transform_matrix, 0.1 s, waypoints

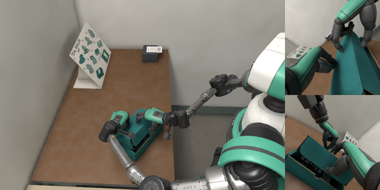R 483 8 137, 45 1 -89, 89 1 45, 55, tips 14 11 124, 24 81 125, 7 81 125, -10 40 65, -22 39 59. L 573 30 115, 7 -35 -93, -18 92 -36, 0, tips 14 -43 124, 24 -49 125, 6 -51 125, -10 -41 63, -21 -40 56. Base. Camera 148 605 1028, 35 -61 -71, -88 -48 -2
right matrix: -0.015 0.894 0.447 0.483 1.000 0.012 0.009 0.008 0.003 0.447 -0.894 0.137; gripper: 0.055; thumb: 0.014 0.011 0.124; index: 0.024 0.081 0.125; middle: 0.007 0.081 0.125; ring: -0.010 0.040 0.065; little: -0.022 0.039 0.059
left matrix: -0.982 -0.178 0.070 0.573 -0.191 0.915 -0.354 0.030 -0.002 -0.361 -0.933 0.115; gripper: 0.000; thumb: 0.014 -0.043 0.124; index: 0.024 -0.049 0.125; middle: 0.006 -0.051 0.125; ring: -0.010 -0.041 0.063; little: -0.021 -0.040 0.056
base: 0.000 0.000 0.000

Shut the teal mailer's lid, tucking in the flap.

right matrix: -0.015 0.885 0.465 0.484 1.000 0.012 0.011 0.008 0.004 0.465 -0.885 0.128; gripper: 0.054; thumb: 0.015 0.013 0.124; index: 0.024 0.080 0.126; ring: -0.010 0.040 0.067; little: -0.021 0.039 0.060
left matrix: -0.980 -0.191 0.065 0.572 -0.201 0.913 -0.355 0.030 0.009 -0.361 -0.933 0.112; thumb: 0.020 -0.082 0.101; index: 0.018 -0.031 0.115; middle: 0.005 -0.033 0.114; ring: -0.010 -0.041 0.059; little: -0.021 -0.040 0.054
base: 0.000 0.001 -0.001
